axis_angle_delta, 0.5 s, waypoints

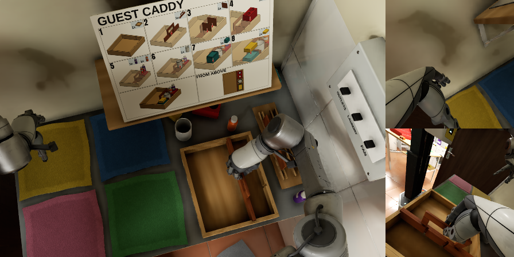R 412 -592 970, -12 0 -99, 0 100 0, 1, tips 17 42 134, 24 60 135, 7 59 135, -11 58 130. L 673 -53 1100, 0 0 -100, -100 0 0, 104, tips 9 10 133, 25 -112 135, 6 -113 135, -11 -113 131. Base. Camera 229 -355 2083, 32 -12 -94, -32 -95 1

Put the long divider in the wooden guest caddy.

right position: 0.0 0.0 -1.0; rotation: 0.16 0.03 -0.99 0.7; gripper: 0.0; thumb: -0.4 2.4 -1.0; index: -0.2 -1.7 -0.8; middle: -0.1 -0.7 -0.3; ring: 0.0 -0.3 -0.1
left position: 0.0 0.0 0.0; rotation: -0.66 -0.75 0.07 0.1
